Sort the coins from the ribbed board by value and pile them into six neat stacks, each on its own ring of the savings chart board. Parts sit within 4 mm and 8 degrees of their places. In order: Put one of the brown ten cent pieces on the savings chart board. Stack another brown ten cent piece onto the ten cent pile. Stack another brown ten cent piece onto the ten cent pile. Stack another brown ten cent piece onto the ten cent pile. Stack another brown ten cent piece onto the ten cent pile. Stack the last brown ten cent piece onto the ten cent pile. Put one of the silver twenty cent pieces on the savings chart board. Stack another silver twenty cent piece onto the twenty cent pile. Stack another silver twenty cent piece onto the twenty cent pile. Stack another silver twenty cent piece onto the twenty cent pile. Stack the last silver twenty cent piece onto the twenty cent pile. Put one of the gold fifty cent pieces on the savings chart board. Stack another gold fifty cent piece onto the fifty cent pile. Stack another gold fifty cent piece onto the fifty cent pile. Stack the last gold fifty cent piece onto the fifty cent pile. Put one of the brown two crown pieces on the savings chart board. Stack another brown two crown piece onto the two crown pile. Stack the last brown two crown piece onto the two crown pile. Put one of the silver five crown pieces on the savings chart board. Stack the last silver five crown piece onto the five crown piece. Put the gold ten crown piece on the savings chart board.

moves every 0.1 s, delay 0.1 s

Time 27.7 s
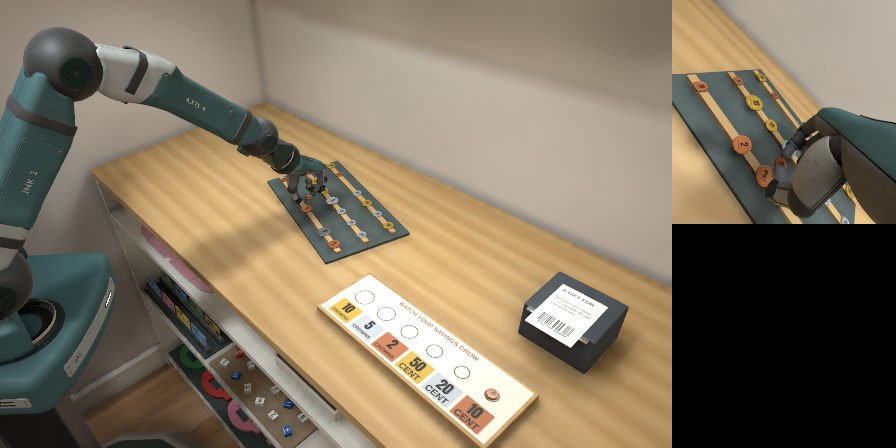C537 R478666486500600500576500565005t518532607i518560608m507544564e405560420

R529500452500510500500
R529500452500510500500
R529500452500510500500
R529500452499510500500
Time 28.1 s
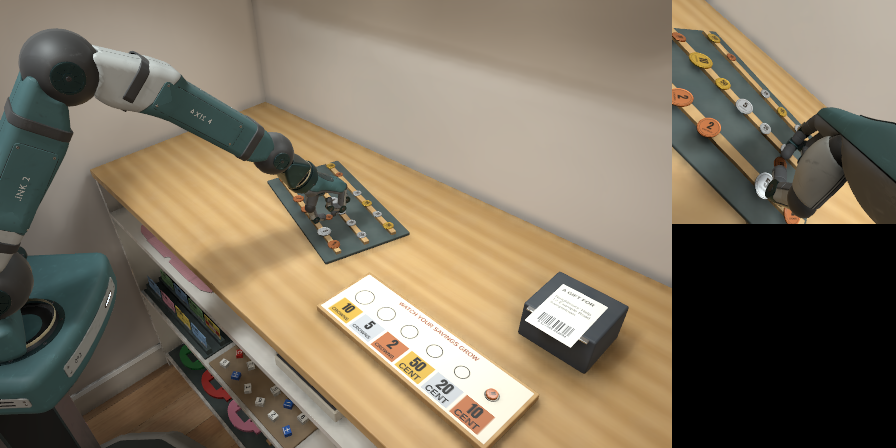C537 R490666467500600500585500552005t518532607i518560608m507545563e408558413

R529500452499510500500
R529500452500511500500
R529500451500511500500
R529500451499510500500
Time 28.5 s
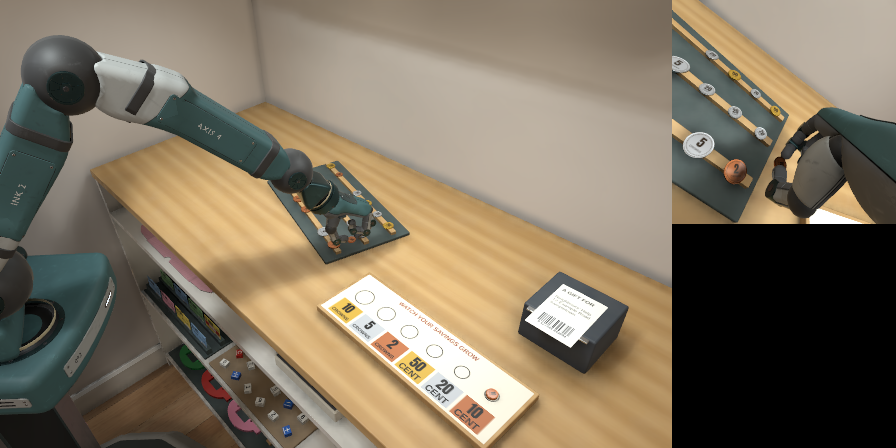C537 R501666447500600500593500538005t518532607i518560608m507545563e412559406

R529499452499510499500
R528500452500510499500
R528500452500510500500
R528500451499509500500
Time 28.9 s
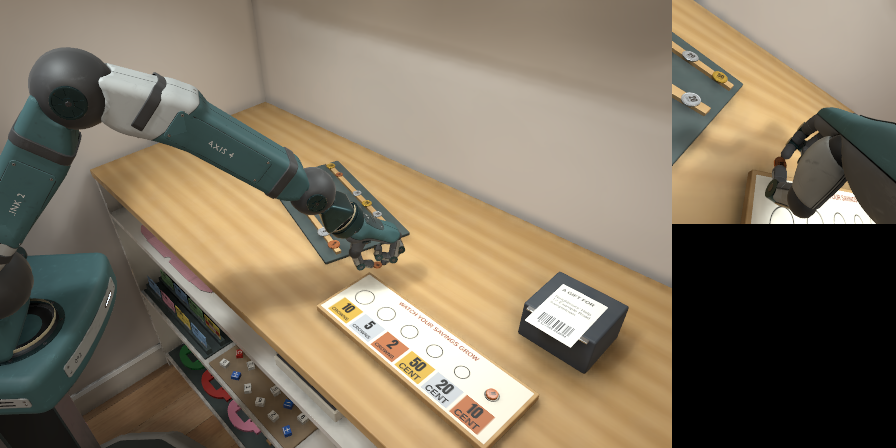C537 R515666424500600500598500522005t518532607i518560608m507545563e418561398

R528500451499509500500
R528500452500509499500
R528500452500509499500
R528499452500508499500
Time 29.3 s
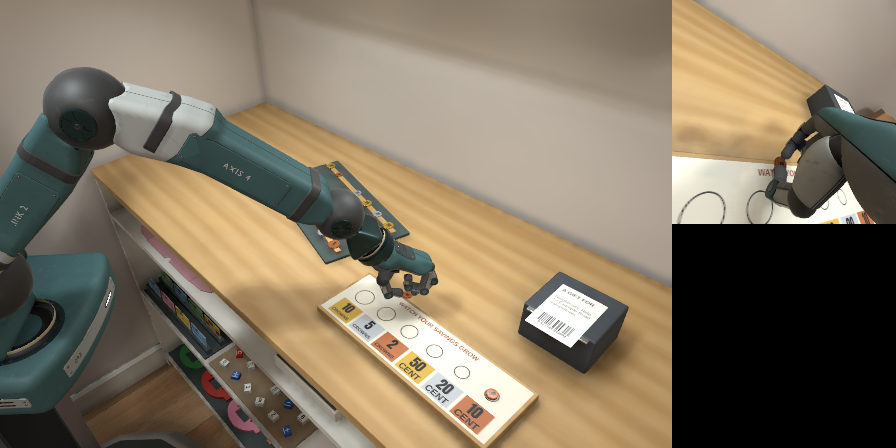C537 R525666406500600500599500510005t518532607i518560608m507545563e423564393

R527500452500508500500
R527500452500508500500
R528500452500508499500
R528502453499507499500
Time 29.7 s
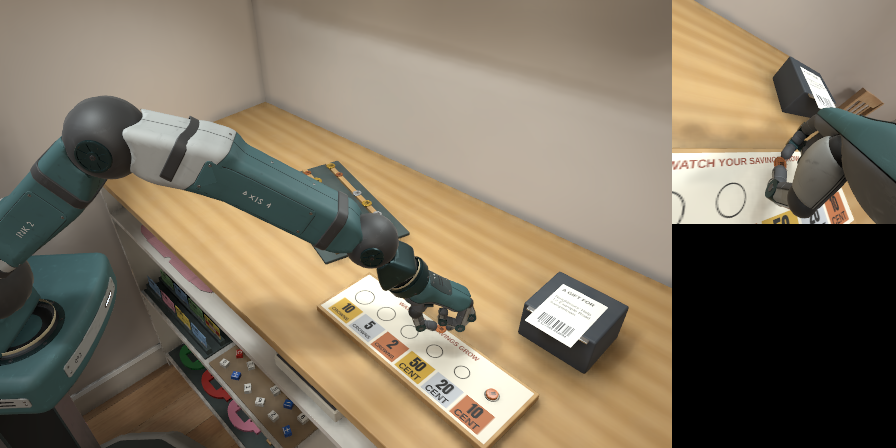C537 R537666386499600500600501498005t518532607i518560608m507545563e429571385

R527504454499507500500
R523505459500506500500
R519505466500505499500
R513504475500503499500
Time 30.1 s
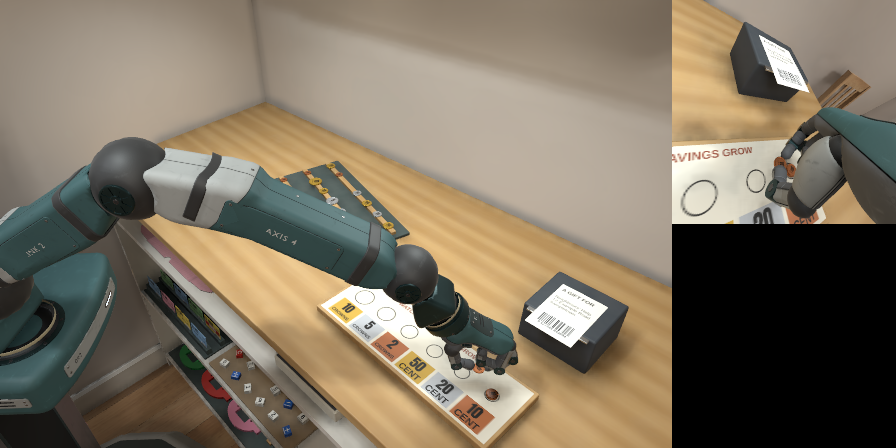C537 R547667368499600500599501488005t518532607i518560608m507545563e437581378

R508504484499502499500
R504503492
hold
hold
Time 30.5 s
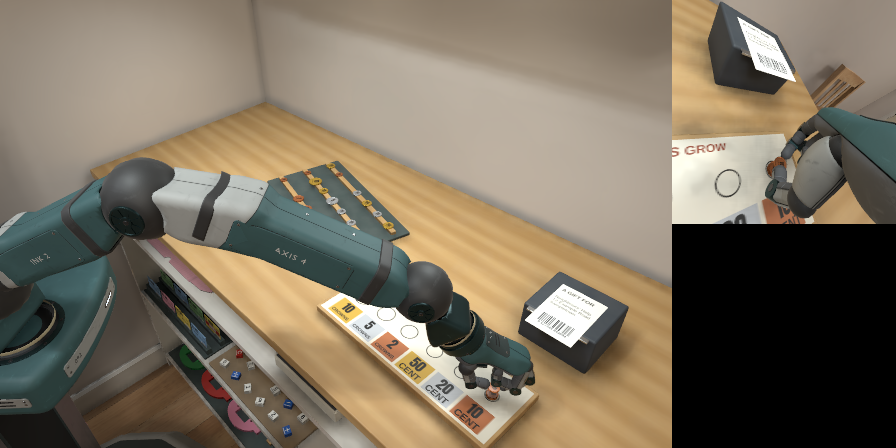C537 R551669362500600500599500486005t518532607i518560608m507545563e439586375

hold
R499504499
R499507499
R499507500
R500504500t500504498i501496498
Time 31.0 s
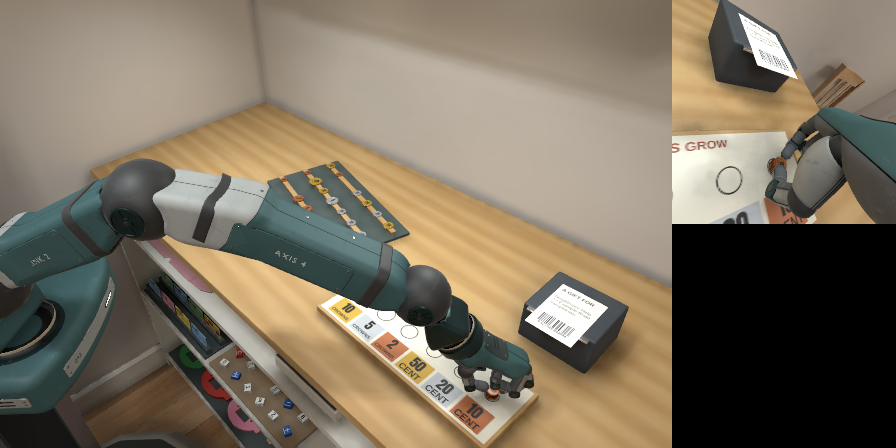C537 R550671362500600500599500486005t518532607i518560608m507545563e440587375

R500502500t500501499i500498499
Rt500499500i500501500
Rt500497500i500503500
hold
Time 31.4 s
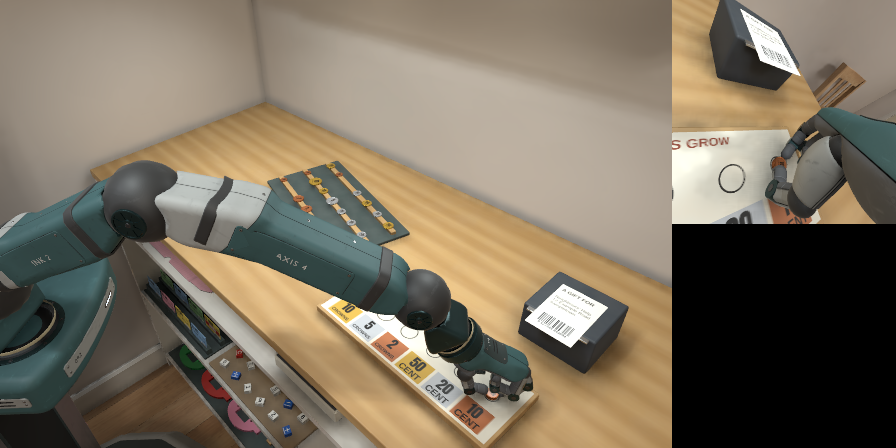C537 R550672362500600500599500486005t518532607i518560608m507545563e440587375

Rt500499500m500499504
R500499500t500499500i499502500m500498507
R500496500m500498507
R500492501m500500506
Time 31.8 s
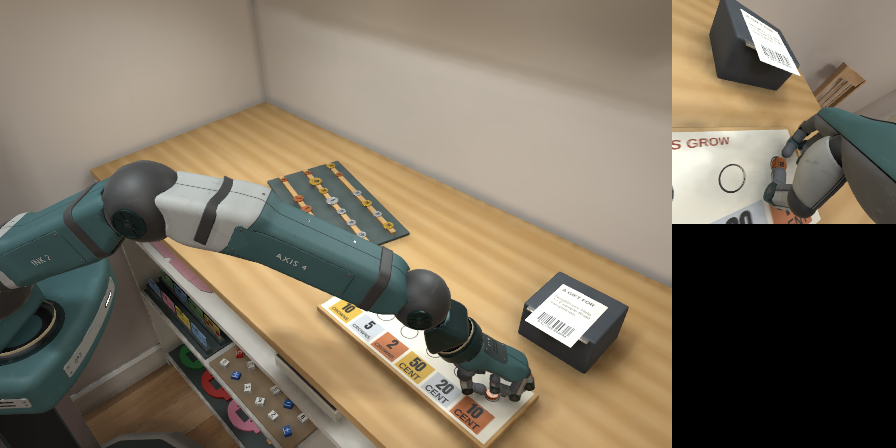C537 R550672362500600500599500486009t518530607i518563608m507543567e440587375

R498490504500500500500m500501504
R496491510500499500500m500501503
R493491520500497500500
R489491530500496500500
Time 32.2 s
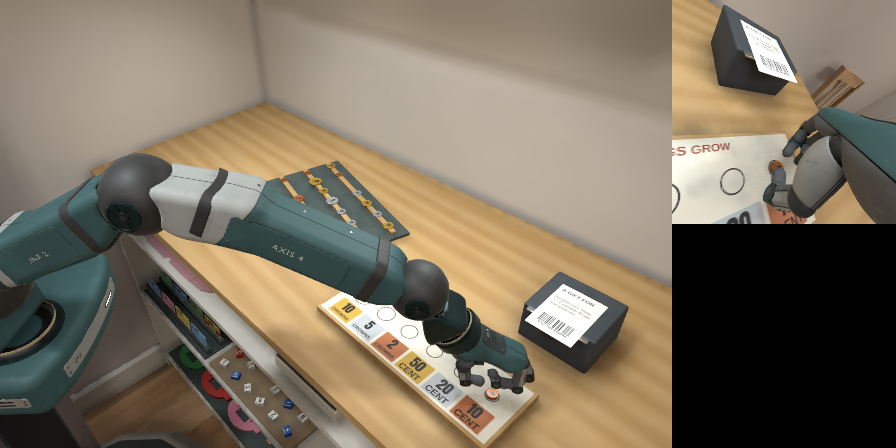C537 R550668364500600500599500486010t518529607i517564608m507543573e438584376

R485494540500494500500
R483498547500493501500
R482500551500492501500
R481500552500492500500
